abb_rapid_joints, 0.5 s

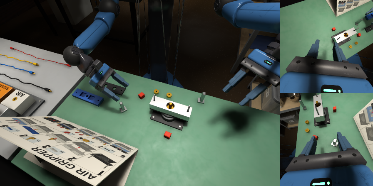R joints 13 12 79 52 -87 95, 555 -150 957, 25 74 -62, 95 -32 0, 68. L joints 15 25 87 38 -94 118, 639 228 1068, 37 -53 -76, -82 -57 0, 46. Torso joints 807. Base. Camera 913 6 1433, -59 -13 -80, -10 99 -8
T_ROB_R: MoveAbsJ [13.4,12.1,79.3,51.6,-86.7,94.6], vmax, fine, tool0;
T_ROB_R: g_MoveTo 68.1;
T_ROB_L: MoveAbsJ [15.3,24.7,86.9,37.6,-94.4,118.5], vmax, fine, tool0;
T_ROB_L: g_MoveTo 45.9;
Set_torso [807.3];
Set_base [0.0,0.0,0.0];

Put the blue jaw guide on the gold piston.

T_ROB_R: MoveAbsJ [27.6,16.6,67.9,50.1,-93.2,80.4], vmax, fine, tool0;
